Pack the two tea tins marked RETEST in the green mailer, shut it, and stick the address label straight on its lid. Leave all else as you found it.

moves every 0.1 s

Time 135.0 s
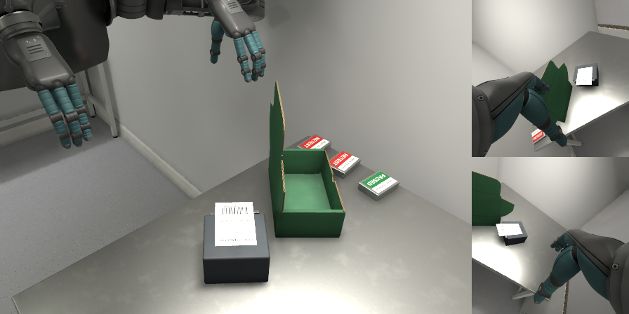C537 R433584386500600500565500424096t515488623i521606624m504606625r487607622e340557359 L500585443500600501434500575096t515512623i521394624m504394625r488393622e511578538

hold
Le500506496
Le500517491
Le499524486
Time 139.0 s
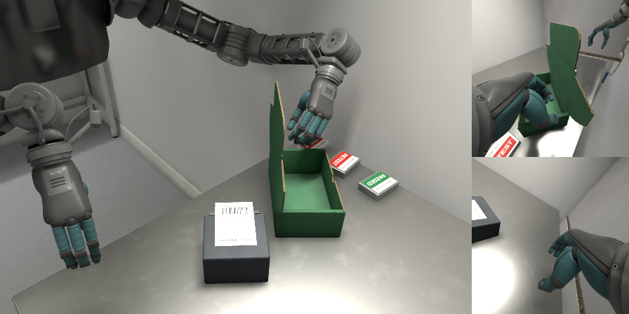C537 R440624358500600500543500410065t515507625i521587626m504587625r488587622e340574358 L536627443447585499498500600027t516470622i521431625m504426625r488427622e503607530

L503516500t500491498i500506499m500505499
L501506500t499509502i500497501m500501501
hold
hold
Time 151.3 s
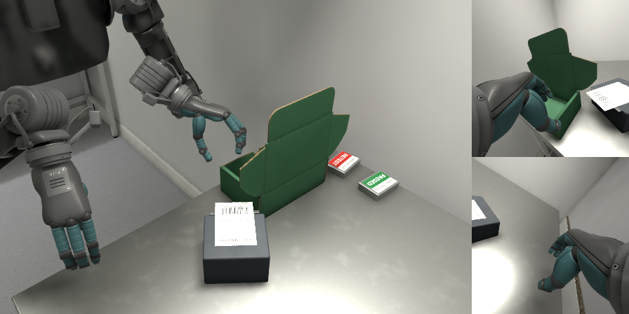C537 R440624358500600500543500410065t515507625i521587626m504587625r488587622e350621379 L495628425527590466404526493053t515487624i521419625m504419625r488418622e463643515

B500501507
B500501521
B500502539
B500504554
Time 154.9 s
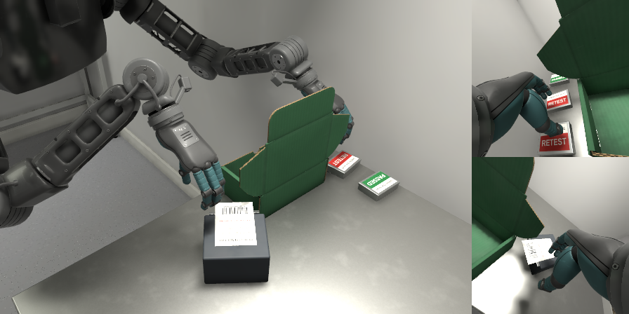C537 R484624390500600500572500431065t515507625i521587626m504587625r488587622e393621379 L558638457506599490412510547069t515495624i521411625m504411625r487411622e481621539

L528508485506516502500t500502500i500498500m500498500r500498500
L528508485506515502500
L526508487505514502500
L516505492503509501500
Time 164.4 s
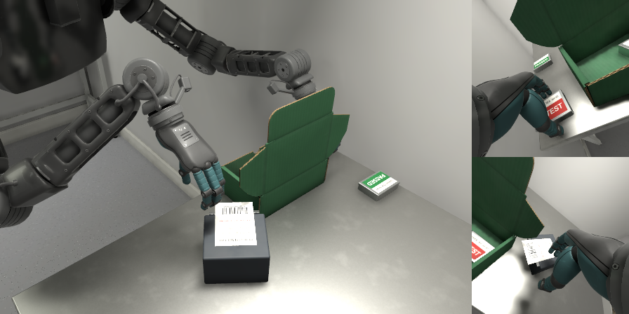C537 R484624390500600500572500431065t515507625i521587626m504587625r488587622e393621379 L555654468500600500428500570074t515497625i521408626m504409625r487408622e479623550

hold
hold
L500500500t500495500i500505500m500506500r500505500
Lt500489500i500511500m500512500r500511500
L500501500t500489500i500511500m500512500r500511500
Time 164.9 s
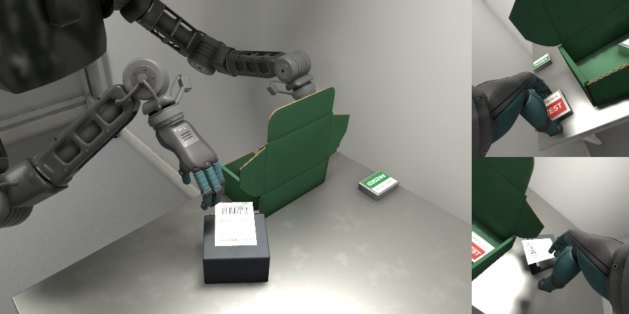C537 R484624390500600500572500431065t515507625i521587626m504587625r488587622e393621379 L555654468500600500428500570063t515492625i521414626m504415625r487414622e479623550

Lt500491500i500505500m500505500r500505500
Lt500503500i500505500m500500499r500504500
Lt500496500i500503500m500502500r500505500
Lt500488498i500506499m500504499
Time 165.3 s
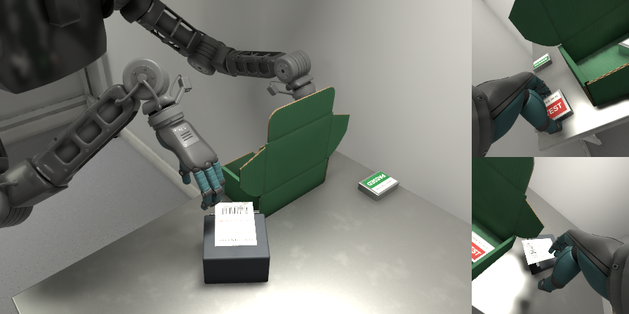C537 R484624390500600500572500431065t515507625i521587626m504587625r488587622e393621379 L555654467500600500428500570056t515490625i521420626m504419625r487420622e479623550

Lt501481498i500507499m500505500r500502499
Lm500504499r500502499
Lt500481498i500510499m500507499
hold
hold
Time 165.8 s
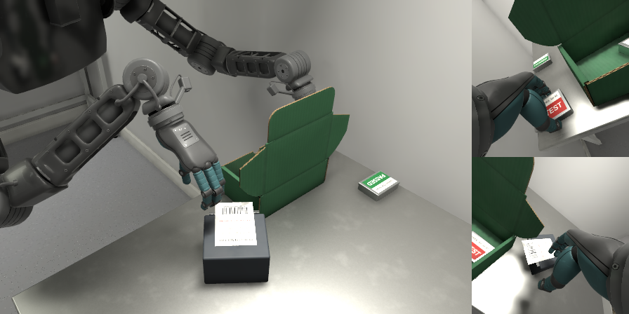C537 R484624390500600500572500431065t515507625i521587626m504587625r488587622e393621379 L555654467500600500428500570052t516488625i521421625m504421625r487421621e479623550

R503497505503504496500 L500489500
R505493511507507493500 L499476499500501500500
R507491514508509491500 L499463497500502500500
R507492513507508492500 L497457493500503500500
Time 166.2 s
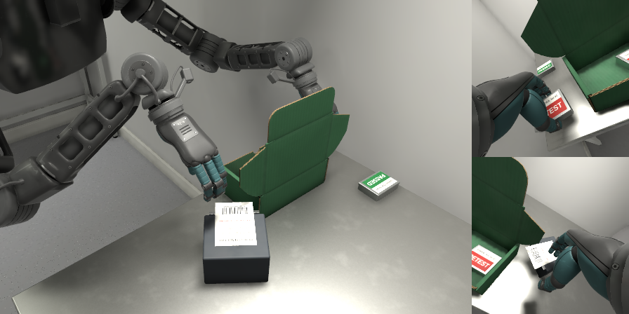C537 R487621395510599509565500424065t515507625i521587626m504587625r488587622e394623382 L555643467500600500430500571052t516488625i521421625m504421625r487421621e481621550

R504495507505505495500 L492459487500503500500
R501498502502502498500 L485467480500503500500
L477481473500503500500
L471491468500503500500
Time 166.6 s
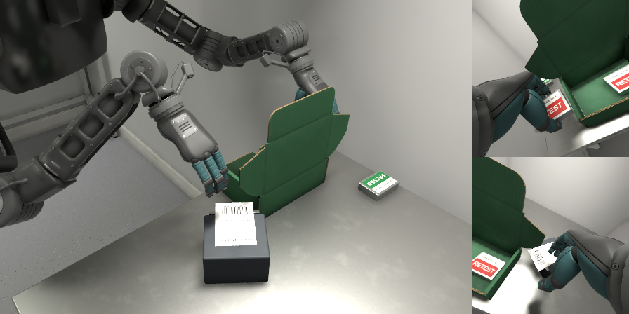C537 R487620396514598511563500422065t515507625i521587626m504587625r488587622e395624384 L547632457500600500433500574052t516488625i521421625m504421625r487421621e484617545

L468497465500504500500t499481497
L468498465500504500500
L468499465500503500500
L470499467500503500500
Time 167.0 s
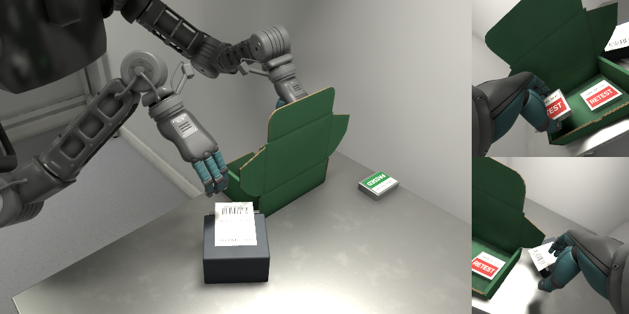C537 R487620396513598511563500422065t515507625i521587626m504587625r488587622e395624384 L536631444500600500436500577052t515488625i521421625m504421625r487421621e483619537

L481499479
L493500492
hold
L501500501
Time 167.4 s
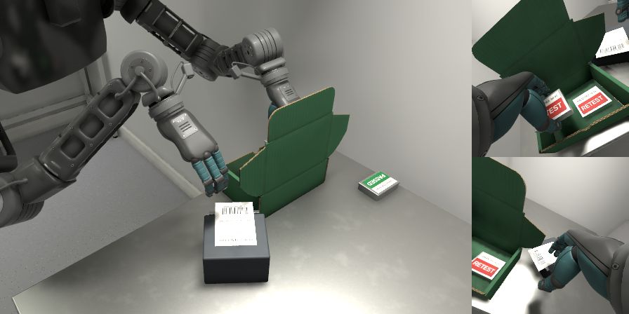C537 R487620396513598511563500422065t515507625i521587626m504587625r488587622e395624384 L531631439500600500437500578052t515488625i521421625m504421625r487421621e482620533

hold
hold
L502515499
L504530497
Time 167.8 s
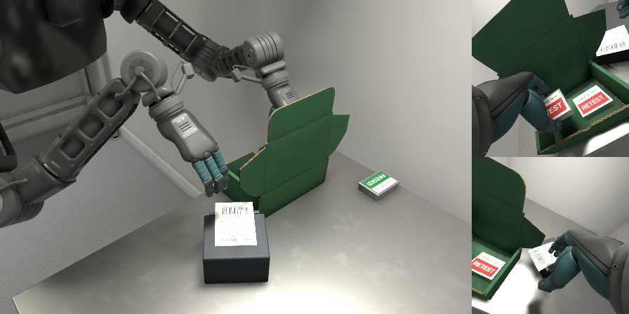C537 R487620396513598511563500422065t515507625i521587626m504587625r488587622e395624384 L531633439500600500437500578052t515488625i521421625m504421625r487421621e482620533

L503538497
L502536497
L502532499
R503500499 L501526500
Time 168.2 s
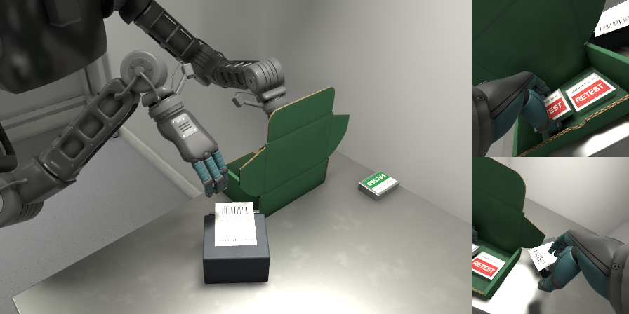C537 R487620396513598511563500422065t515507625i521587626m504587625r488587622e395624384 L532649438500600500437500578052t515488625i521421625m504421625r487421621e478624534

R512501495 L500518500t499482498m501507499r501502500
R522501492 L500512499t499486498i500507499m501505499
R526502496 Lt500495500i500502500m500502500r500501500
R524504504 Lt500501500i500499500m499499500r499499500
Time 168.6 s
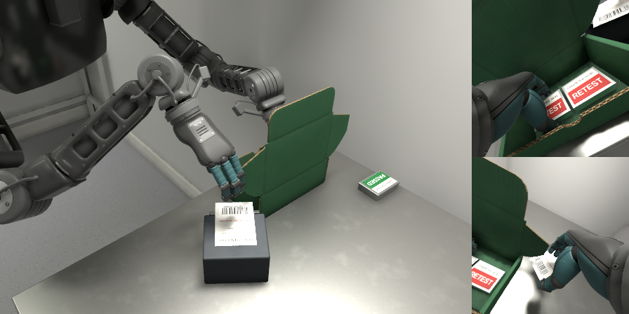C537 R495621394513598511563500422065t515507625i521587626m504587625r488587622e399622385 L532654438500600500437500578053t515489625i521421625m504421625r488420622e477626535

R517506511 L500500501t500503500i500496500m499497500r499497500
R508505514 L499501501t500504500i500495500m500495500r500495500
R497503517 L499505500t500505500i500494500m500493500r500493500
R488502519 L500509500t500503500m500495500
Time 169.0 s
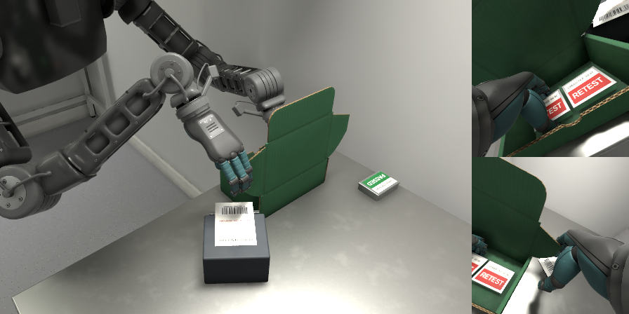C537 R499623399513599511563500422065t515507625i521588626m504587625r488587622e403623388 L532654438500600500437500578063t515493625i521415625m504415625r487415622e476626535

R485503522 L499510501t500501500
R486504526i500498499 Lm501500500
R492503529 Lt500498500
R500501530i500495500e510500509 Lt500498500r501500500
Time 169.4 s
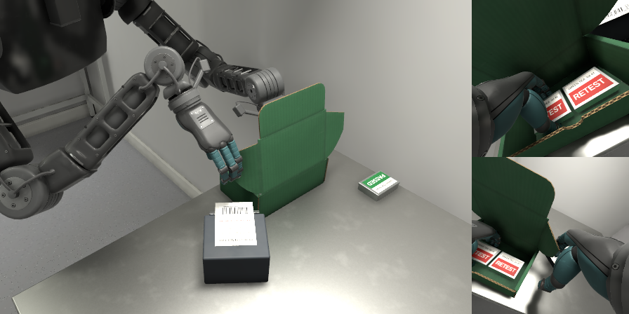C537 R494624410514598511562500422066t515507625i520590625m504587625r488587622e402626391 L533654437500600500437500578067t515495624i521413625m504413625r487412622e476626534

R509498528i501495500e516492505 Lt500497500
R515496523i501495500e519485501
R519495517i501495500e520481498
R519495512e518480496 Lt500496500
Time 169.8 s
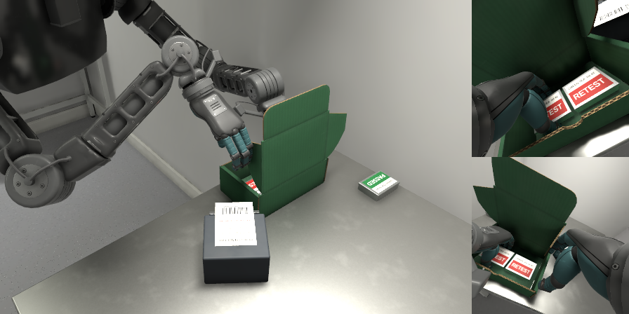C537 R500623418513599511562500422064t515507625i520586625m504587625r488587622e409620392 L533654437500600500437500578067t515495624i521413625m504413625r488412622e476626534

R512494511e514482495
R502494513i502499501e509485493 Lt500496501
R488496518i502500501e503488489 Lt500495501
R478498521i501501501e499493491 L498508502
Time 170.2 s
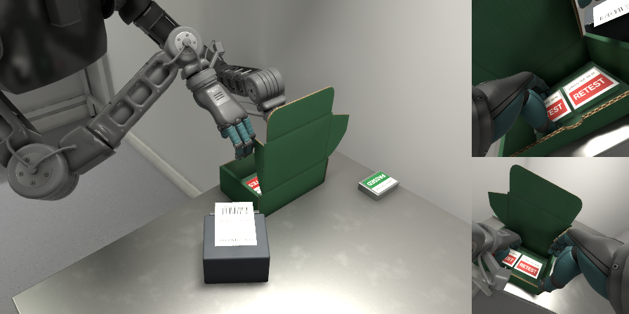C537 R501620424514598511562500422063t515507625i522584626m504587625r488587622e413614389 L533654437500600500437500578067t515495624i521413625m504413625r488412622e476626534

R478500520i501502500e498499497 L498499502499500501500
R483502516500500501500i500502500e500498499 L498487502498500502500t500495500
R494502511499500502500i499502499e504494499 L500469501497500503500t500498500
R503502505498500502500e507490499 L503456502496500503500t500502500
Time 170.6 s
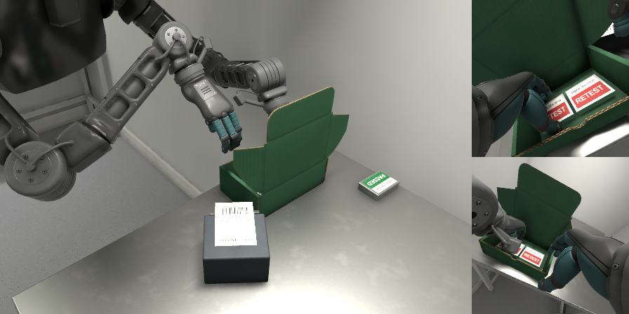C537 R495621431512599510562500422064t515507625i521586625m504587625r488587622e413612388 L532646438497600497437500578062t515490625i521413625m504413625r488412622e478625534

R508503504e507491500 L508456508497500504500
R507504504499500502500e507491500 L513462517497500504500
R507504504499500502500e508490500 L520472527498500503500
R508504503499500502500e507490500 L527479534498500503500
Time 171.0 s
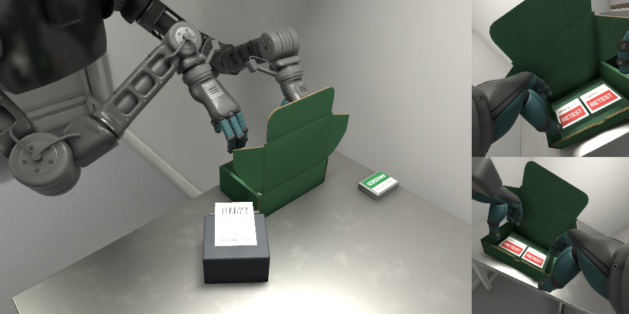C537 R498623433510599508562500422064t515507625i521587625m504587625r488587622e417608388 L538631446492599493437500578064t515492625i521413625m504413625r488412622e482620537

R508504503499500502500e507490501 L532483534498500503500
R507504504498500502500e507490502 L534485528498500502500
R507504504e507491502 L535488520498500502500
R508504503499500501500e507491502 L536489515
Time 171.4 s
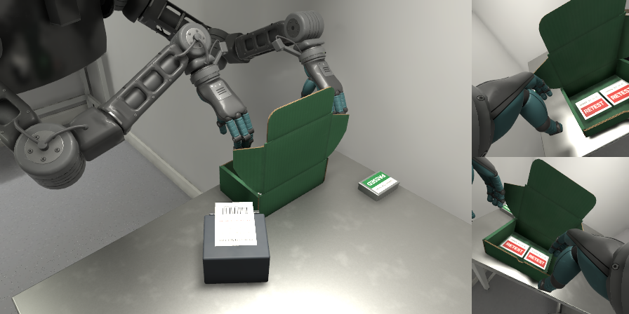C537 R501624434508600506562500422064t515507625i521587625m504587625r488587622e420604389 L553625457488599490437500578064t515492625i521413625m504413625r488412622e487614540

R508504503499500502500e507491502 L536489512499500501500
R507503503499500502500e507490502 L534489511499500501500
R504502502 L521493507499500501500
hold
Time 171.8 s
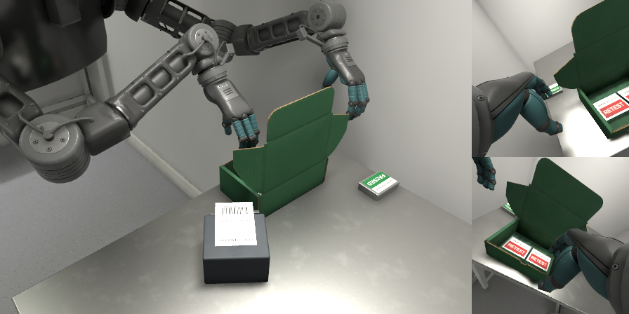C537 R503625435506600505562500422064t515507625i521587625m504587625r488587622e422601390 L564621461487598489438500578064t515492625i521413625m504413625r488412622e491607537

L499501500
hold
R502500499499500500500t500499499i500501500m500501500r500501500
R508503495499500501500e503492499
